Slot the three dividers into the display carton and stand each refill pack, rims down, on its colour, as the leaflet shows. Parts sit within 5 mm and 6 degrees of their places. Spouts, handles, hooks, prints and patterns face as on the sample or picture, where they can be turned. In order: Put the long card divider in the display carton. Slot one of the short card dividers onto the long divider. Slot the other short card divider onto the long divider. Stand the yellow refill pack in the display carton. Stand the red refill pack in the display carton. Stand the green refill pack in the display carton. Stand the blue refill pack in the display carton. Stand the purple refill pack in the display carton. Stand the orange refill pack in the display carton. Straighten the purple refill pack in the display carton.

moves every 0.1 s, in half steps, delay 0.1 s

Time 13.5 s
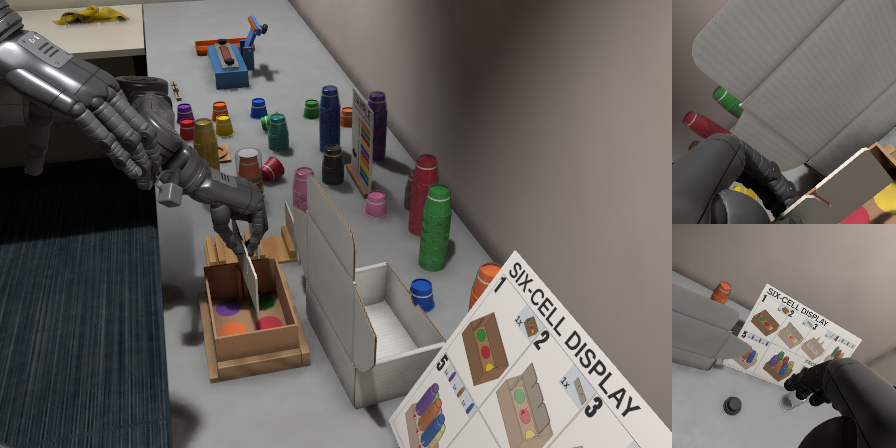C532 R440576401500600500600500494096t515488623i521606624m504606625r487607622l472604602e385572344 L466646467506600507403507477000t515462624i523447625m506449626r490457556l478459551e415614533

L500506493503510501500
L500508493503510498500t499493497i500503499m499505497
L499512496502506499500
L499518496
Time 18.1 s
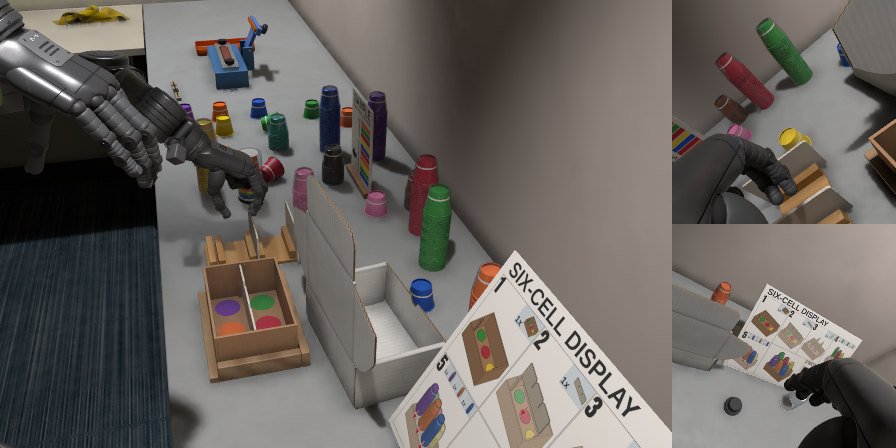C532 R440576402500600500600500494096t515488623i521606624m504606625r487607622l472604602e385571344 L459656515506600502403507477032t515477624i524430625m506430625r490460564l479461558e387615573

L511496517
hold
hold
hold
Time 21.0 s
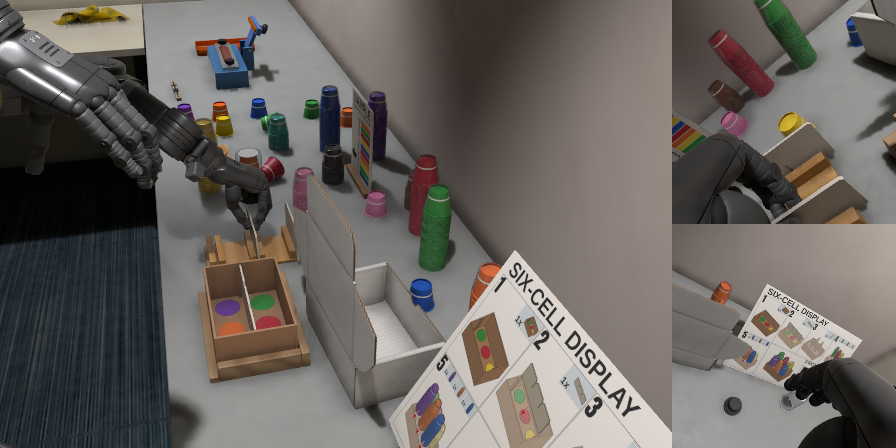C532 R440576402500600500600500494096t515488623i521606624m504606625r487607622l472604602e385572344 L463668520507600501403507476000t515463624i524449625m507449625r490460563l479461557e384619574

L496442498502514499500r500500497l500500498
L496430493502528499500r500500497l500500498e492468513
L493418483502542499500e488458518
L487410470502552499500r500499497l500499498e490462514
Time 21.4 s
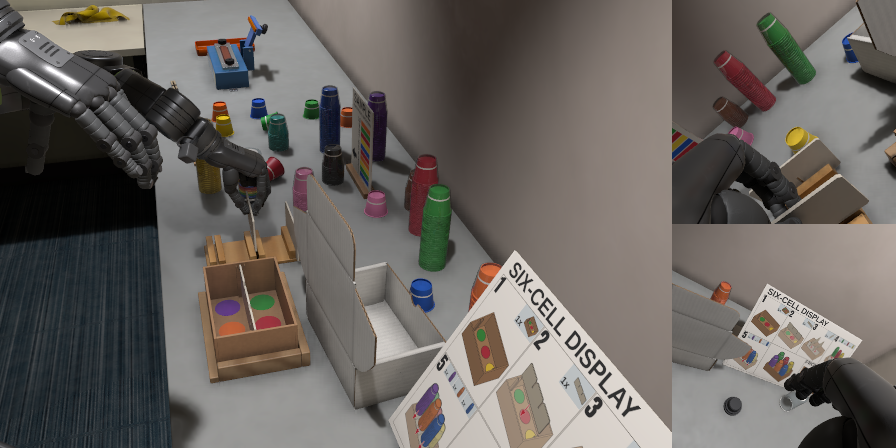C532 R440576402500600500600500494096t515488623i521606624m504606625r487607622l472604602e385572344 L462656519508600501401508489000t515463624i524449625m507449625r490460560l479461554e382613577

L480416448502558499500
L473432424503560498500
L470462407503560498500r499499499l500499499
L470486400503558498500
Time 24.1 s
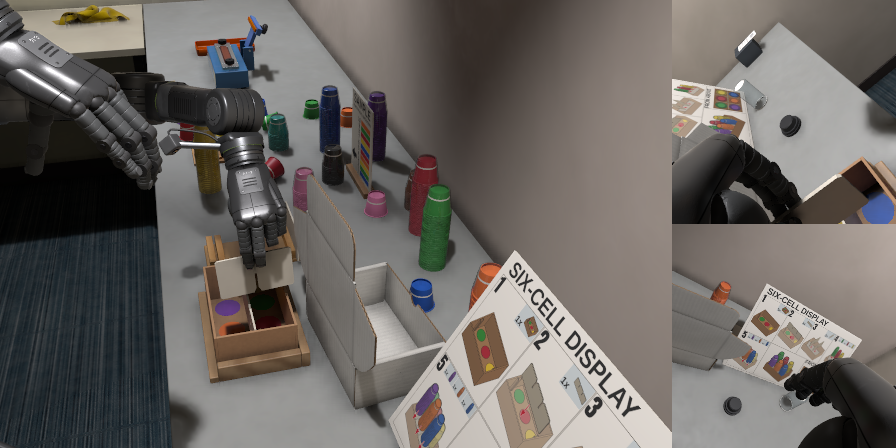C532 R440576401500600500600500494096t515488623i521606624m504606625r487607622l472604602e385571344 L470645458509599495476507597000t515463624i524449625m507449625r490458556l478459551e412614541

L484512498503506498500
L484512498503506498500
L488516501
L493518500
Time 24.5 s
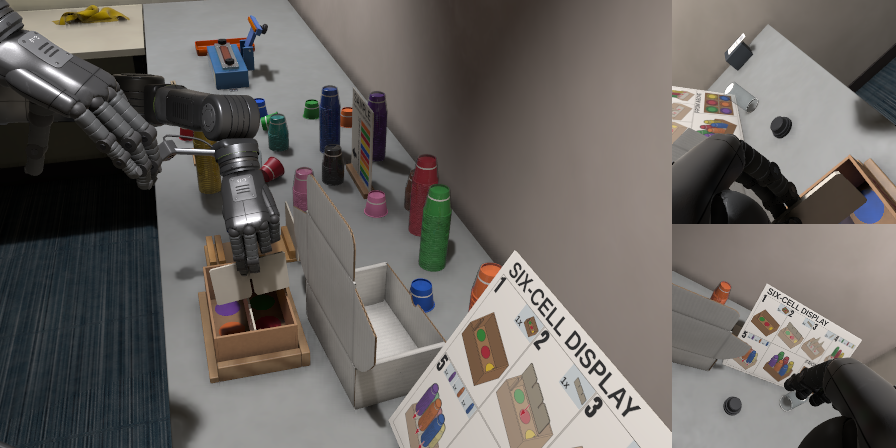C532 R440576401500600500600500494096t515488623i521606624m504606625r487607622l472604602e385571344 L468648457510599497480505598000t515462624i523448625m506449625r490457556l478458551e412615541

L496520501e498504504
L496518501
L493510500
L490504499
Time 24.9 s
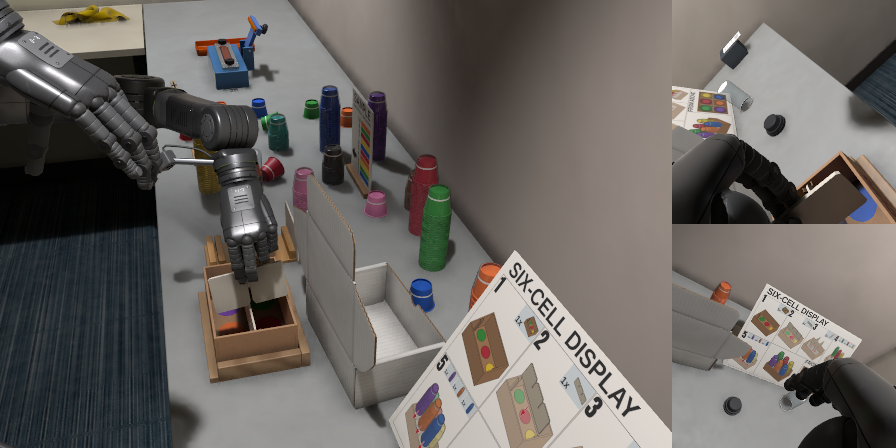C532 R440576401500600500600500494096t515488623i521606624m504606625r487607622l472604602e385572344 L467652457510599497480505598000t515462624i523448625m506449625r490457556l478458551e411616542

L496502501499500506500
L501504502498500508500
L507504503498500511500
L507504503497500509500
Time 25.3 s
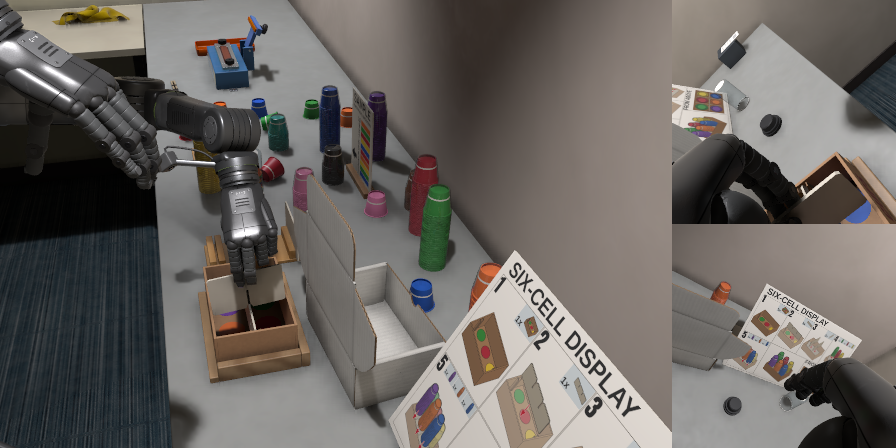C532 R440576401500600500600500494096t515488623i521606624m504606625r487607622l472604602e385572344 L467653457505600496480505598000t515462624i523448625m506449625r490457556l478458551e411617541

L506504501
L501506502
L498510501
L499512503
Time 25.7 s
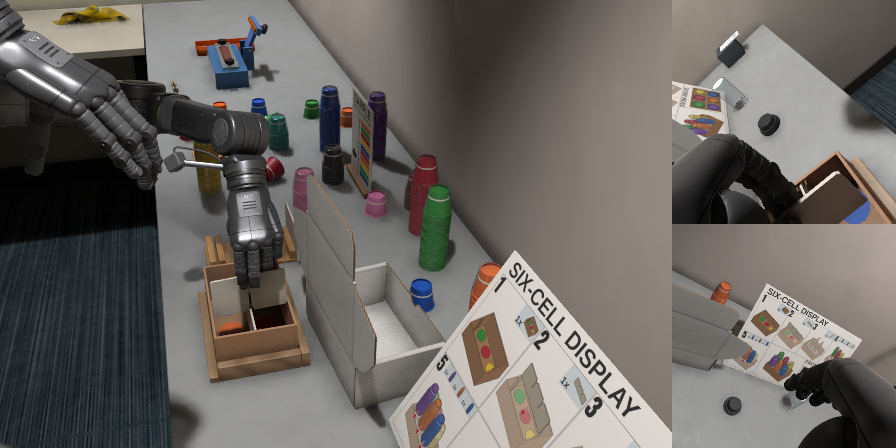C532 R440576401500600500600500494096t515488623i521606624m504606625r487607622l472604602e385572344 L468655458503600495480506598000t515462624i523448625m506449625r490457556l478458551e411618540

L498510501
hold
hold
L498498501
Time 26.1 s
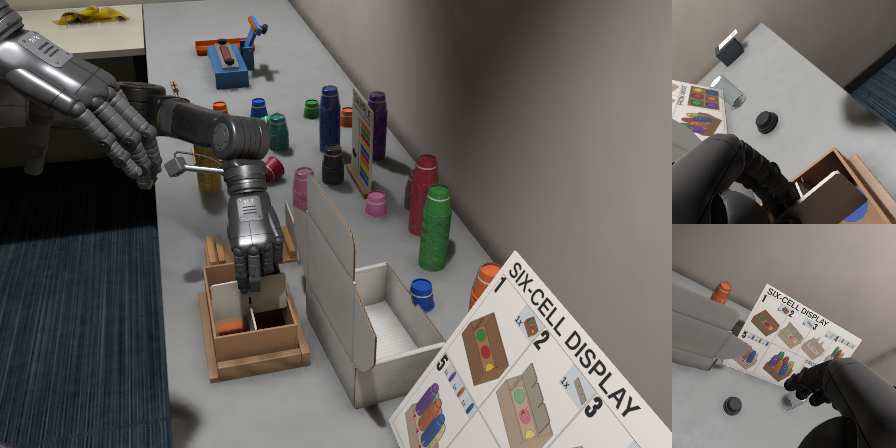C532 R440576401500600500600500494096t515488623i521606624m504606625r487607622l472604602e385572344 L468656458503600495480505598000t515462624i523448625m506449625r490457556l478458551e411619540

hold
L498504501t501482493i499508497m499509495r500500501l501501501
L498516501500502500500t503472487i497513495m498514492
L498528501t503470485i496514494m498516490
L498534501500502500500t503470485m498517490r500499499
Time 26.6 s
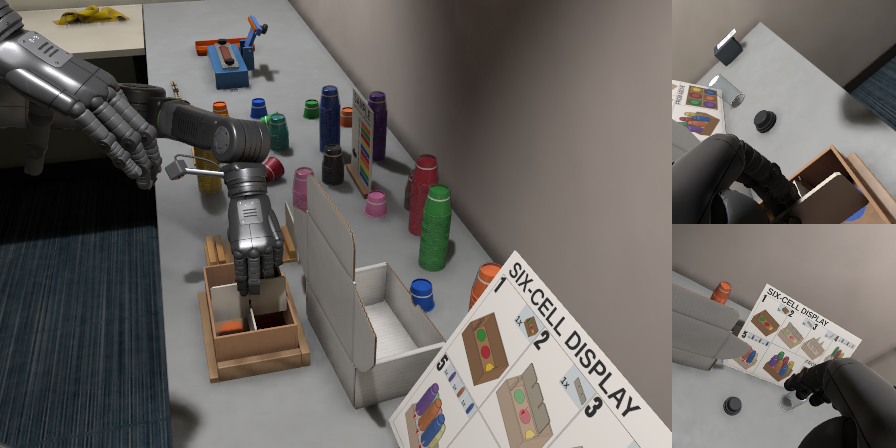C532 R440576401500600500600500494096t515488623i521606624m504606625r487607622l472604602e385572344 L468659458503600495481505598000t515461623i523449625m507450625r490458557l478459552e411621539

L498532501i497514493m497517490l500499499
L498526501i497516493m498516490
L498516501i496514493
Lt504469485i494510496
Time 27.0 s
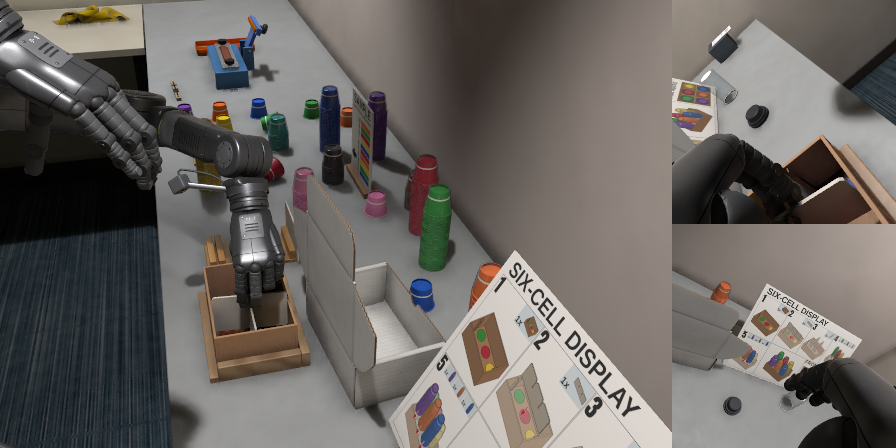C532 R440576401500600500600500494096t515488623i521606624m504606625r487607622l472604602e385572344 L468664457503600495481505598000t515462623i527451625m507449625r490457556l478458551e411623539

hold
Lt504470485i496513494m498517489
Li496515493
Lt503477490i498512495m499513492
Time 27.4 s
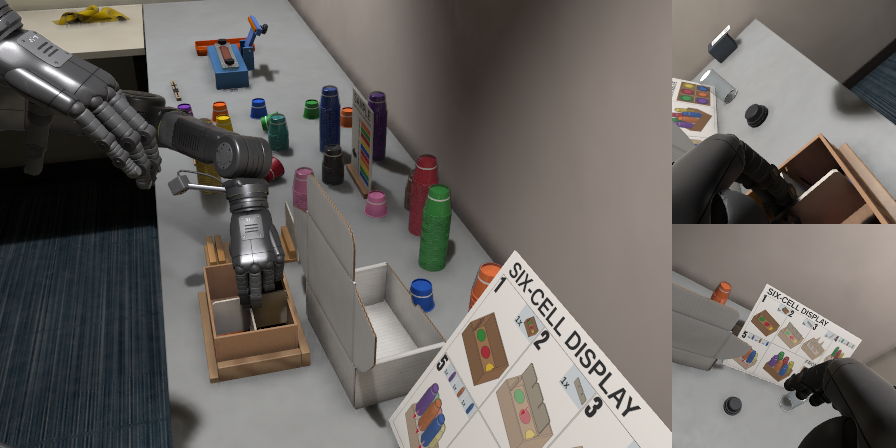C532 R439576401500600500600500494096t515488623i521606624m504606625r487607622l472604602e385572344 L468664458503600495481505598000t515461623i522448626m506450625r490457556l478458551e411623539

L498500501t501492498i500505499m500504498
L498496501t500501500i499499500m501500500
L498494501i500499500m501499500
L498492501t500501500i501495501m501498500
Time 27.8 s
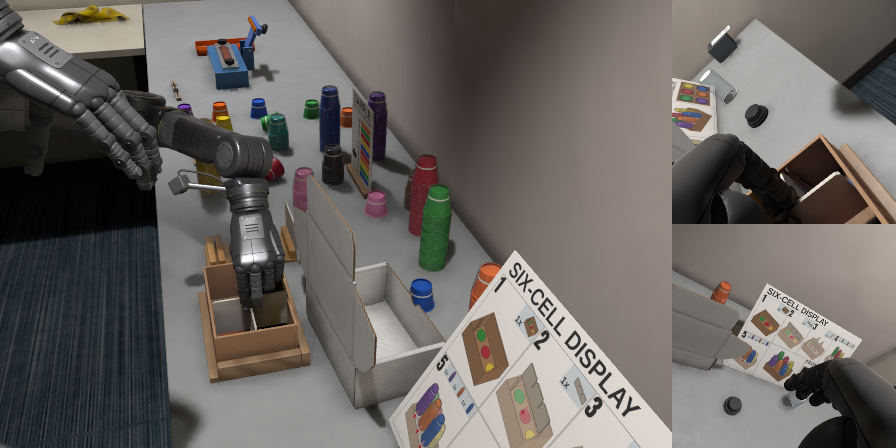C532 R440576401500600500600500494096t515488623i521606624m504606625r487607622l472604602e385572344 L468664458503600495481505598000t515463624i523448626m506448626r490457556l478458551e411623539

L498484501t500501499i500495500m501498499
L498476501t500502499i501492500m501497499
L498468497503498501500i501491501
L498466494504496502500i501493500m500497500r500501502l500501501
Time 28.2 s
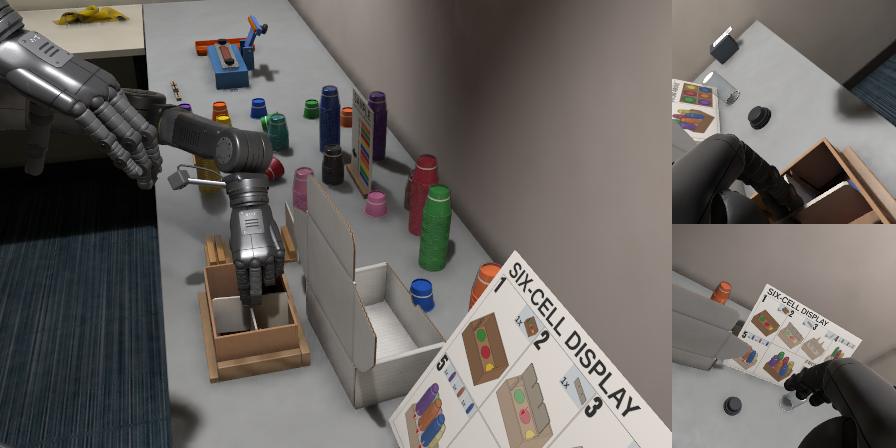C532 R440576401500600500600500494096t515488623i521606624m504606625r487607622l472604602e385572344 L468661458503600495481505598005t515465623i523444627m507445625r490457556l478458551e411622539

L499476488507494503500t500499501i500499499m500497500r500502503l500502503
L498490487508492504500r500503504l501502506
L499502491r500501506l500501504
L498510497504498502500r500500504l500500502
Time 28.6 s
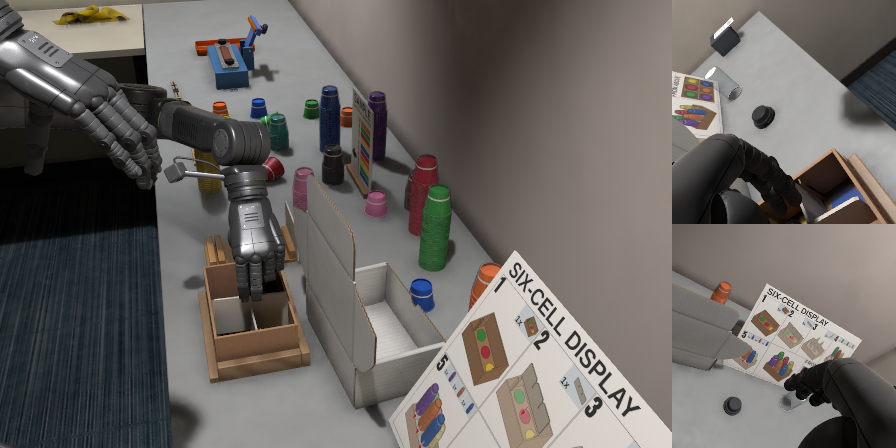C532 R440576401500600500600500494096t515488623i521606624m504606625r487607622l472604602e385572344 L468658455500600500477500597008t514465624i524441626m507442625r490460560l478460555e413619537

L498518501m499500500r500499503l500500502e501500497
L498522501500500500500r500500502
L499524503r500500502
L498528501t501501500l501500501
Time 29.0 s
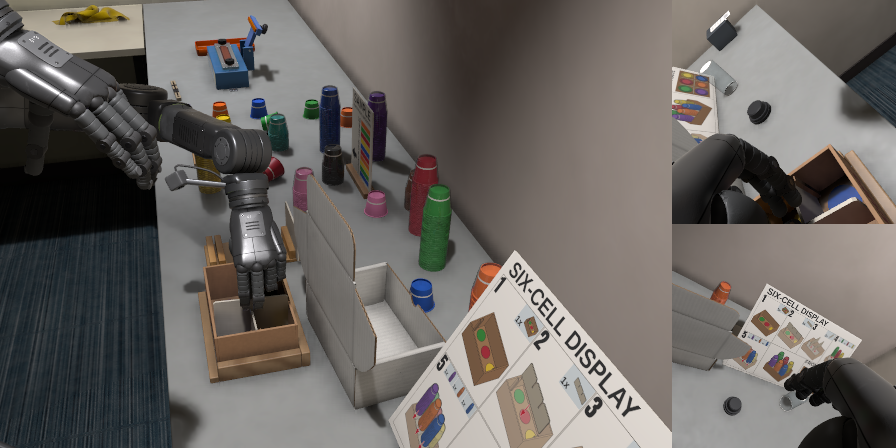C532 R440576401500600500600500494096t515488623i521606624m504606625r487607622l472604602e385572344 L468661455500600501476499597008t515464624i524442626m506442625r490459564l478460558e413619536

L498526501r500501501
L497522499
Lt500501501l500501501
hold
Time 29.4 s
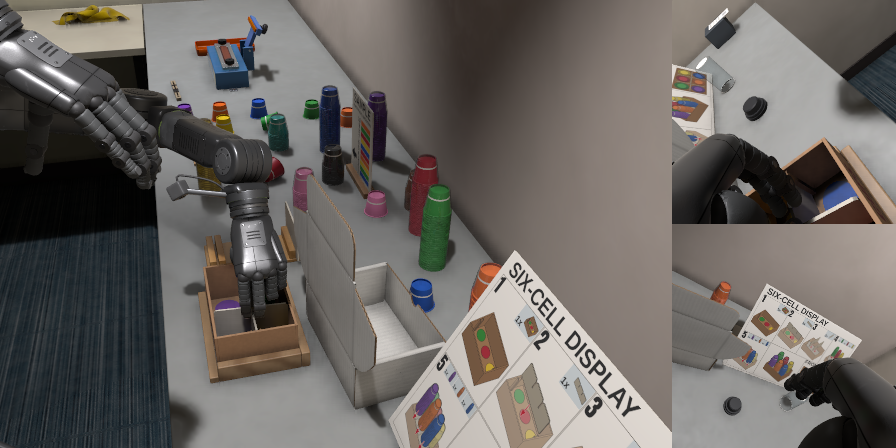C532 R439576401500600500600500494096t515488623i521606624m504606625r487607622l472604602e385572344 L468665455500600500476500597007t515464623i524442626m506442625r490460566l479461559e412621536

L498504501t500502502
L498496501
L498496501t500503501
L497496502
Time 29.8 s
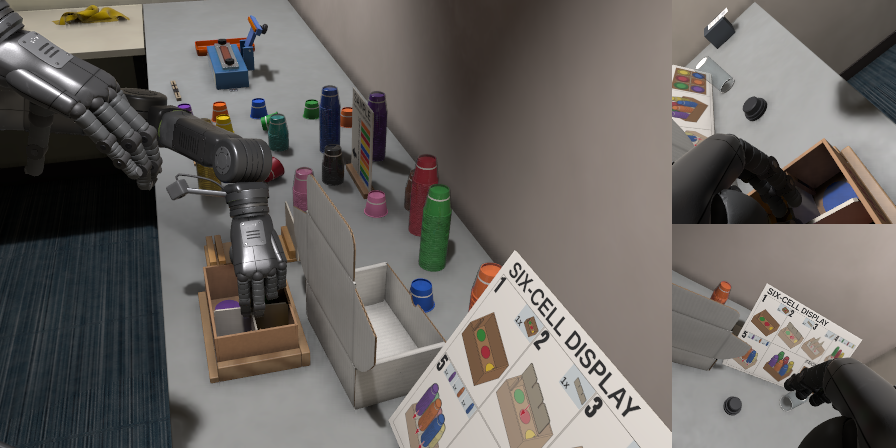C532 R440577401500600500600500494096t515488623i521606624m504606625r487607622l472604602e385572344 L468665455500600501476499597008t515464625i524442626m506442625r490460566l478461559e412621535

Lt500502500
hold
hold
L497492502t500501500m500499500
L489486502t500505500i500496500m500496500
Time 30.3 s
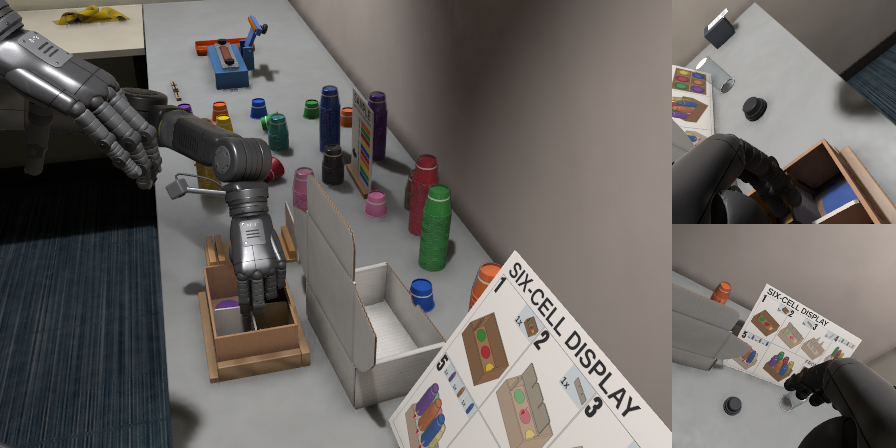C532 R440576401500600500600500494096t515488623i521606624m504606625r487607622l472604602e385572344 L468664455500600501476499597009t515466625i524442626m506442625r490460566l478461559e412621536

L473486506t500504500
L459492508t500502499
L459500510
L467506508t500499500
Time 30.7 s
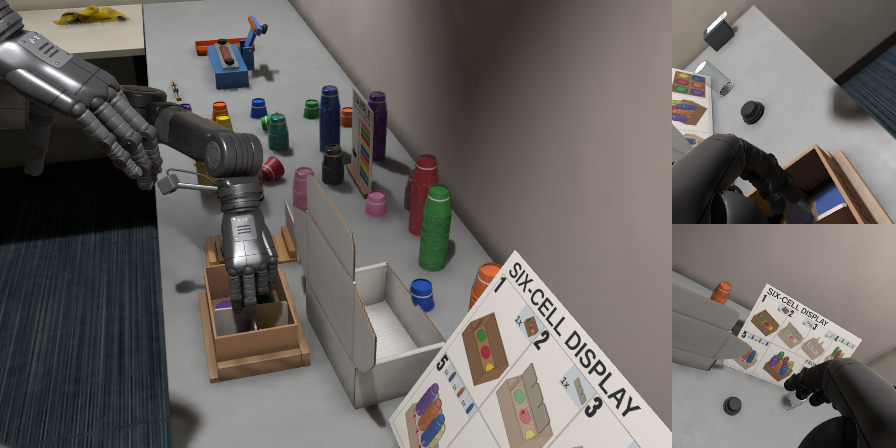C532 R440576401500600500600500494096t515488623i521606624m504606625r487607622l472604602e385572344 L464663456500600501476499597017t515470625i524438626m506438625r490460566l478461559e411621539

L482514505498500501500
L493520500
L499518496
L501512490
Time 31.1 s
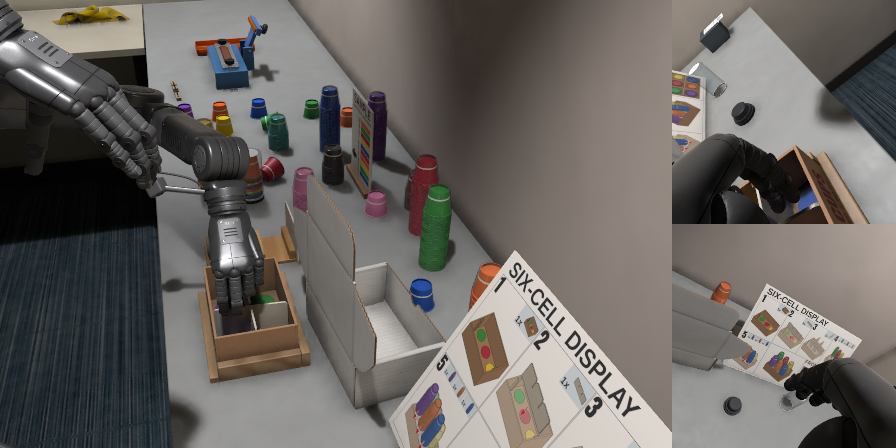C532 R440576401500600500600500494096t515488623i521606624m504606625r487607622l472604602e385572344 L459666457500600500476500597016t515469625i524438626m506438625r490460566l478461559e409623542

L501506490
L501500490
L500498493
hold
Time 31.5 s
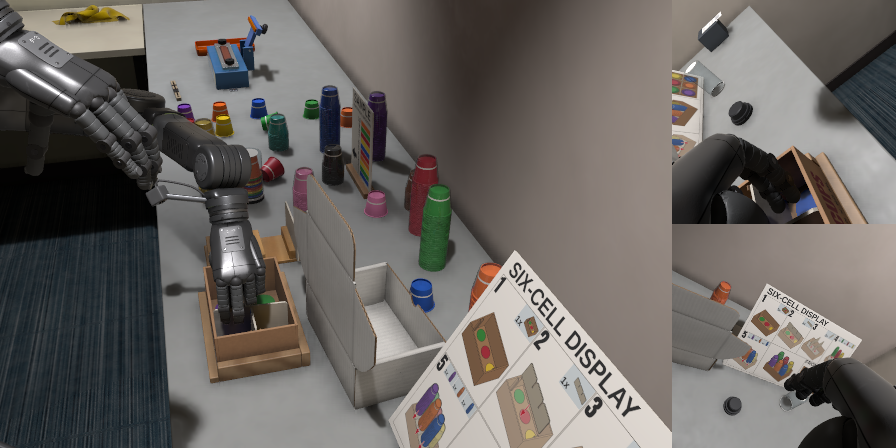C532 R440576401500600500600500494096t515488623i521606624m504606625r487607622l472604602e385572344 L460667455500600500476500597016t515469625i524438626m506438625r490460566l478461559e410624540

L498498504
L497496509
hold
hold
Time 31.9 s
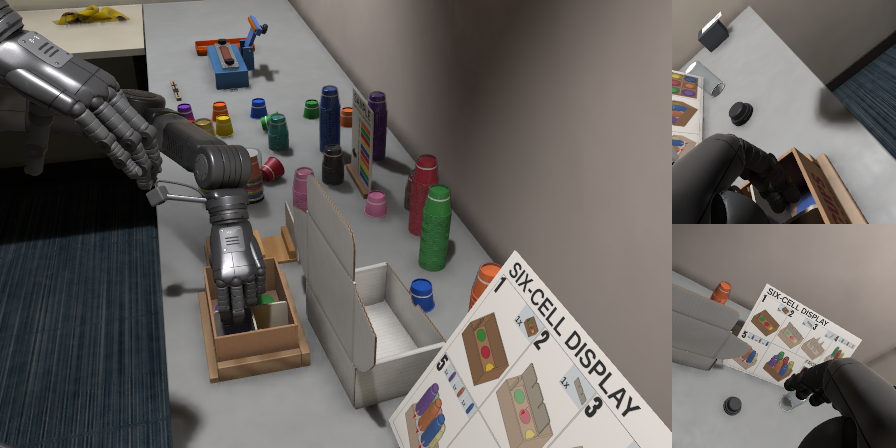C532 R440576401500600500600500494096t515488623i521606624m504606625r487607622l472604602e385572344 L460667455500600500476500597016t515469625i524438626m506438625r490460566l478461559e410624541

hold
L496500501
L496502501
L498500497502500499500
L500498493e506492494
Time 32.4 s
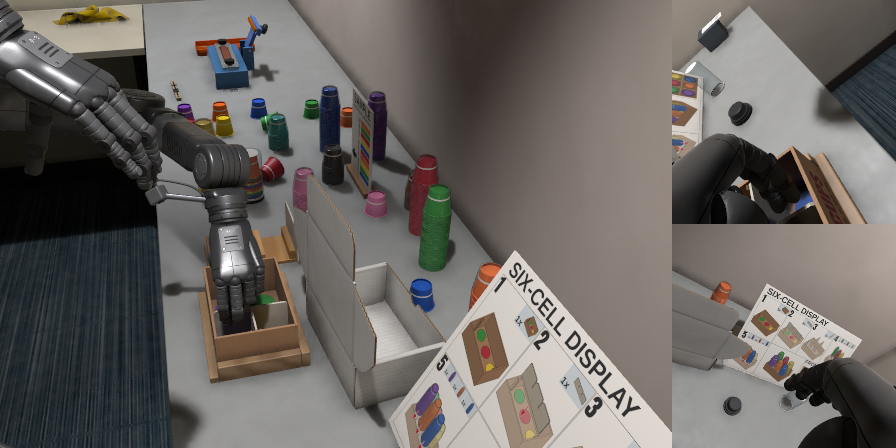C532 R440576401500600500600500494096t515488623i521606624m504606625r487607622l472604602e385572344 L459667455500600500476500597016t515469625i524438626m506438625r490460566l478461559e410624541

L500498493
hold
L498496504
L497494509
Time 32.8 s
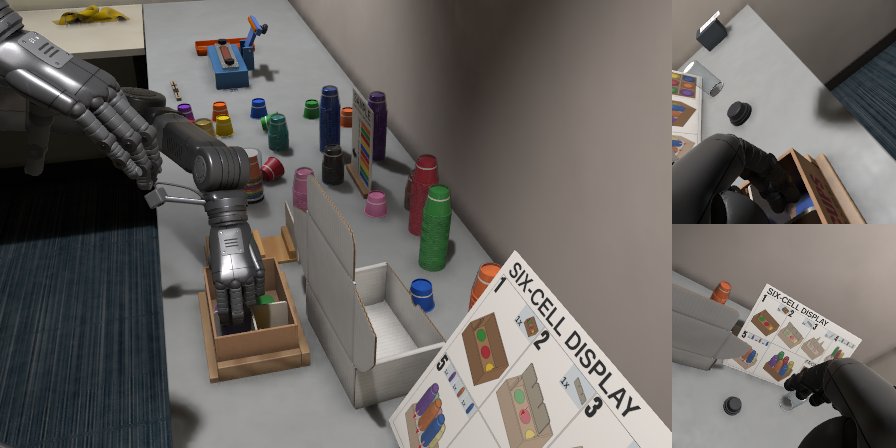C532 R440576401500600500600500494096t515488623i521606624m504606625r487607622l472604602e385572344 L460668454500600501476499597016t515469625i524438626m506438625r490460566l478461559e410623540

hold
hold
hold
L498498501
L497500502497500499500
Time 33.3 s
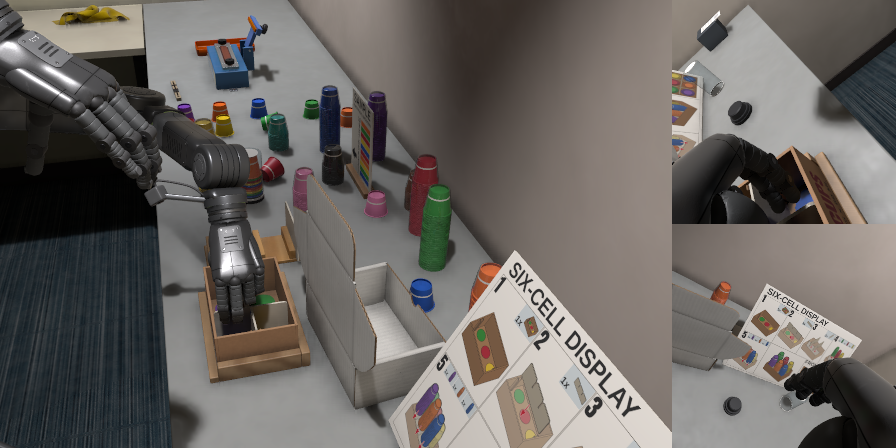C532 R440576401500600500600500494096t515488623i521606624m504606625r487607622l472604602e385572344 L460667455500600501476499597016t515469625i524438626m506438625r490460566l478461559e410623541

L499500498
L499498496
L500496493
hold
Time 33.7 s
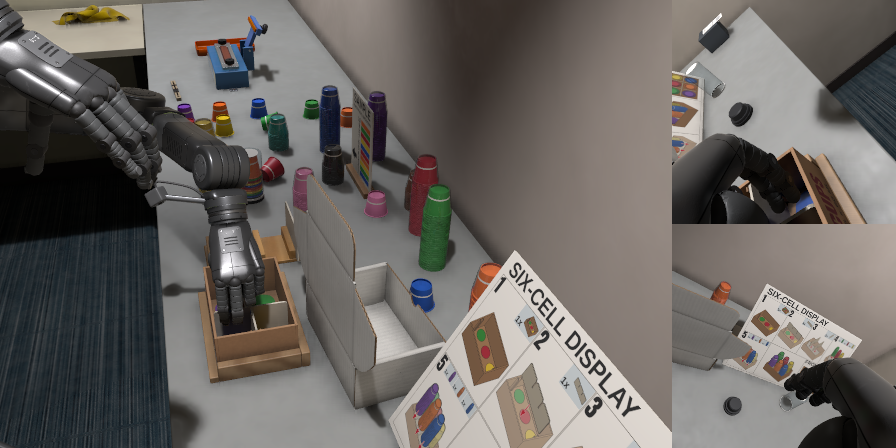C532 R440576401500600500600500494096t515488623i521606624m504606625r487607622l472604602e385572344 L460667455500600499476501597016t515469625i524438626m506438625r490460566l478461559e410623541

L498498504
L497496509
hold
hold
